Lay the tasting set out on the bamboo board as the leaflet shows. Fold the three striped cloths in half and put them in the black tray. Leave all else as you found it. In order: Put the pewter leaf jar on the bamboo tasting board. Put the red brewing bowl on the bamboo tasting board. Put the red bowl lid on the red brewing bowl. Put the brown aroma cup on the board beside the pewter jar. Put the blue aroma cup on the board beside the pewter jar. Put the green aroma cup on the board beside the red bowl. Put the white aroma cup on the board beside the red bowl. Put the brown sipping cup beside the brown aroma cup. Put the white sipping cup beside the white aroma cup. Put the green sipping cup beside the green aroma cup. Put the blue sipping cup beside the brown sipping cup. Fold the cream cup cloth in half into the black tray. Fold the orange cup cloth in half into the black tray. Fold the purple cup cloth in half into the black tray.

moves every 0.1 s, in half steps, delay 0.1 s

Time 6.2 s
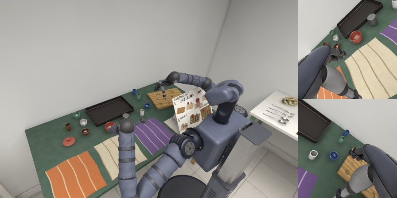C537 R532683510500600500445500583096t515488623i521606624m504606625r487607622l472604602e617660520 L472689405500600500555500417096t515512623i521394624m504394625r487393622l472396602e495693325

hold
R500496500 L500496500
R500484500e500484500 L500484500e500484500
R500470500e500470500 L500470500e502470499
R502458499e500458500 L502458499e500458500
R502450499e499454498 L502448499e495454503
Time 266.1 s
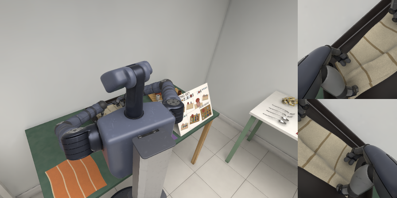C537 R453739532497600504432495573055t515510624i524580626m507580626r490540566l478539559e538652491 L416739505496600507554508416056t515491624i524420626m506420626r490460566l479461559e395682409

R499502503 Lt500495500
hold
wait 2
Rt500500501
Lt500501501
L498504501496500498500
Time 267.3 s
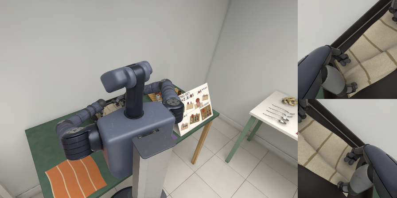C537 R453739533497600503432496573050t515515625i524580626m507580626r490540566l478539559e538652491 L416739506499600502554503416050t515485625i524420626m506420626r490460566l479461559e396681411

hold
Rt501498500 L498504501t500508500i500495500m500495500
L498504504t500517500i500488500m500488500
Rt500498500 L499504506t500518499
L499506506t500515499
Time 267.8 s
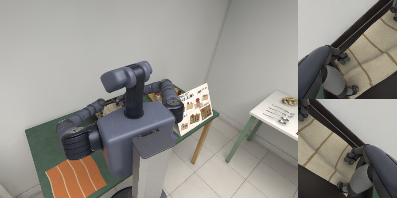C537 R453739533497600503432496573051t515514624i524580626m507580626r490540566l478539559e538652491 L415739506499600502555502416069t515495625i524411626m506412626r490460566l479461559e396681411

Rt500498500 L496504505t501509499
L496504505t500502500m500501500
L499504506t500489501i500503500m500504500r500500499l500500499
Rt500498500 L499502506t500477501i500508500m500509499r500500497l500500497
Lt501467499i499513500m500513498
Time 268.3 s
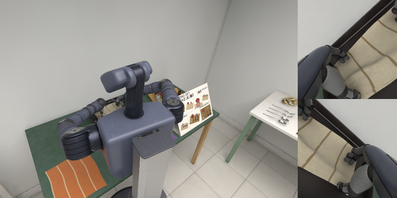C537 R453739533497600503432496573052t515513624i524580626m507580626r490540566l478539559e537652491 L415739508499600501554502416076t515501624i524410626m506411625r490460566l479461559e397680412

L497504502t501476499r500500497l501499497
Lt500511500i500494500m500492501r500500502l500500502
L498504501t500525500i501488500m500487502r500500502l500500502
Lt500528499
Lt500520497r500500501l500500502
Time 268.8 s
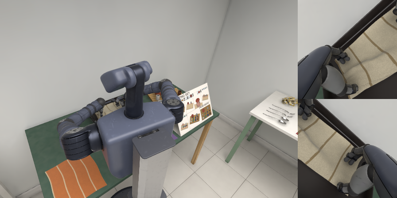C537 R453739533497600503432496573052t515513624i524580626m507580626r490540566l478539559e538652491 L414739508499600502554502416069t515494625i524410626m506410626r490460565l479461558e397680412

Lt500513498
Rt500499500 Lt500506499
Lt501501500
Lt501497500m501499500
Lt501500500i500496500m501494500
Rt500500499 L500504500499500498500t500508499i500491500m501484499
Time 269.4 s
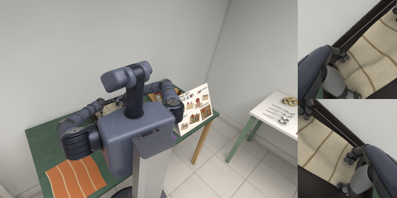C537 R453739533497600503432496573053t515513624i524580626m507580626r490540566l478539559e537652491 L414739508498600502554502416084t515508623i524408626m506409625r490460566l478461560e397680412

Rt500500499 L499504503498500497500t500511498i500491500m500480499
Rt500500501 Lt500509497i500493499m500483498
Rt500500501 L498504504t500502499i500494498m499489498
Lt500496502
Li500496498m499498500
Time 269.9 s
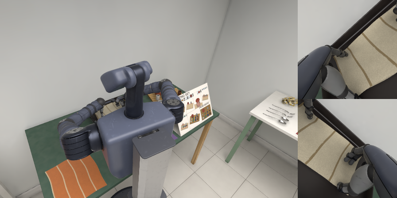C537 R453739532497600503432496573052t515513624i524580626m507580626r490540566l478539559e538652491 L414740508500600501554501416096t515517621i524396625m507386624r490460566l478461560e397680413

L499502503t500496502m500505502
L498502504i500496499m500508502
Li500495498m500508501
L499504503i500495498m500507501
L499504503i501500500m500506501
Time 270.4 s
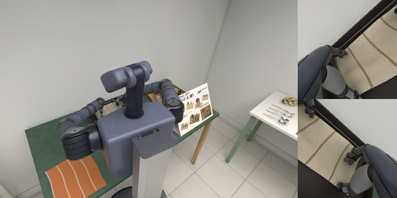C537 R453739533497600503432496573052t515513624i524580626m507580626r490540566l478539559e538652491 L414740509500600501554501416096t515512623i524392623m506391624r490460566l478461560e398680413

Li500502501
Rt500501500 L500504500m500505501
L500504500m500505501
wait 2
Lm500505501
hold
Lm500505502
Lm500504502
Rt500499500i500501500m500502500 Lt500495501i500502500m500506501
R498494501t500494500i500505500m500505500 L500498500t500485501i500510501m500512500
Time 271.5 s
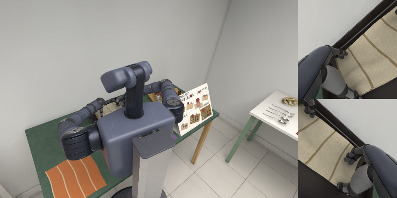C537 R453739532497600503432496573052t515513624i524580626m507580626r490540566l478539559e538652491 L413740509499600502554502416096t515512623i524394624m506394626r490460566l478461560e398680413

R500482500t500493500 L500486500t500484501i500514501e492486506
R498460497t500495500 L498460497t499487501i500514501m500512500
R495440489t500499500 L495432489497502499500t499494500i500511500m500510500
R487426473500504500500 L483418475497506499500t500496500i500504500m500505500
R479422454499506498500t500501500 L471420460500510500500i500499500m500501500
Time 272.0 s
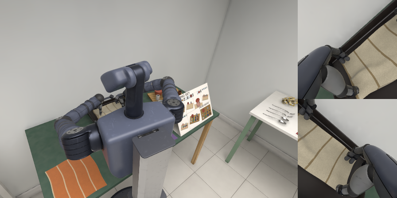C537 R452729531497600503432495573063t515507624i524585626m507585626r490540566l478539559e540648492 L412729508500600500553500415066t515494625i523413625m506412626r490460566l478461560e394676413

R473436446499506498500 L463436452500512500500t501483499i500507500m500507499r500500499l501500498
R473458448499506498500 L466458453499514498500t500498500i500501500m500501500r500500501l501500500
R477472451499506498500 L469470458499512498500t500503500i500501500m500501500r500500501e454482456
R478472452499506498500 L471472460500512500500i500498500l500500501e458480458
R476478449499506498500 L467478455500512500500
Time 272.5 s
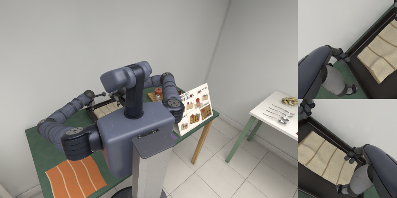C537 R445715517498600503437497577062t515508624i524585626m507585626r490540566l478539559e539640493 L403715496500600501544501410060t515489624i524415626m506415625r490460566l479461560e379670401

R473488441499506498500 L463490448499514498500
R470494438499506498500 L459496446499514498500
R469496436497508499500e458496499 L459496446498514501500
R470498438497508499500e457496497 L461496445498516501500
R472496440499508498500 L461496445499516498500
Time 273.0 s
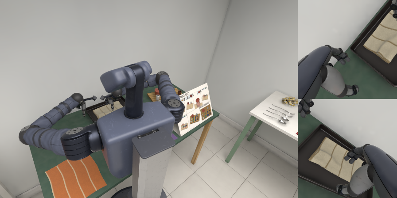C537 R437712501499600501442498582062t515508624i524585626m507585626r490540566l478539559e530639492 L393712481499600500531500405062t515491624i524415626m506415625r490460566l479461560e369667386

R470496438499508498500 L461496445499514498500
R470494438499506498500 L459496446500514500500
R470496438499506498500 L460496447500514500500
R472496440499508498500 L462496446499514498500
R481498457 L474496462499510498500
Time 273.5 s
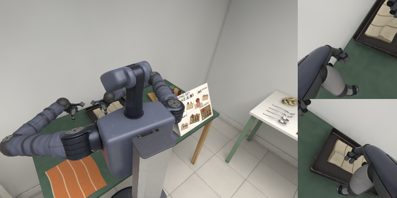C537 R429711484500600500448500585062t515508624i524585626m507585626r490540566l478539559e517639490 L382711466500600500517500402062t515491624i524415626m506415625r490460566l479461560e362663367

R492498481 L488498486500504500500
L500500500
hold
hold
R500500500
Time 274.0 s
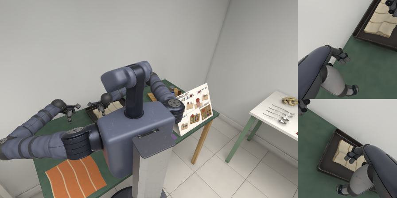C537 R428711480500600500449500586062t515508624i524585626m507585626r490540566l478539559e512639488 L380711463500600500514500401062t515491624i524415626m506415625r490460566l479461560e361662361

B498500500
B489500499
B475500497
B460500496
B450500495
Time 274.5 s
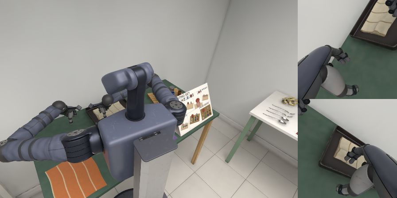C537 R432712475501600499450501587062t515508624i524585626m507585626r490540566l478539559e516640484 L383712459500600499513499401062t515491624i524415626m506415625r490460566l479461560e363662358

B446500494
B448500494
B455500494
B466500495
B481500497
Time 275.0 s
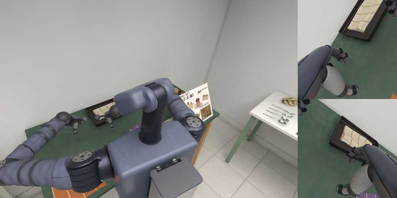C537 R448710451500600500452500588062t515508624i524585626m507585626r490540566l478539559e531639459 L399710436500600500511500401062t515491624i524415626m506415625r490460566l479461560e376662337

B492500503
B491500515
B482499532
R498496494 L500498493 B473499548
R500492486 L502492484 B467498558
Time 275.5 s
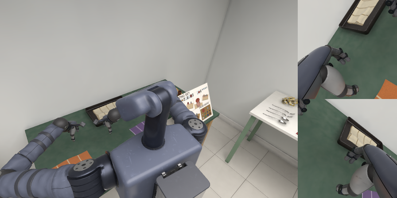C537 R444712441500600499446501584062t515508624i524585626m507585626r490540566l478539559e530640452 L396712423500600499518499402062t515491624i524415626m506415625r490460566l479461560e380662323

L503494486 B463498565
B461497567
R501502504 B462498564
B466498556
B473499546
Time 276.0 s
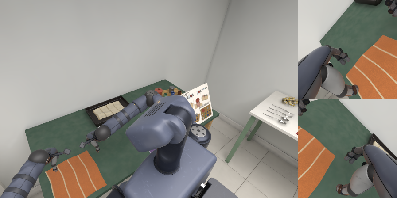C537 R432711402500600500428500569062t515508624i524585626m507585626r490540566l478539559e512640436 L390711373500600500541500409062t515491624i524415626m506415625r490460566l479461560e398661274

R501500502 B481499532
L499502506 B490499515
R499504510 L498502511
hold
hold
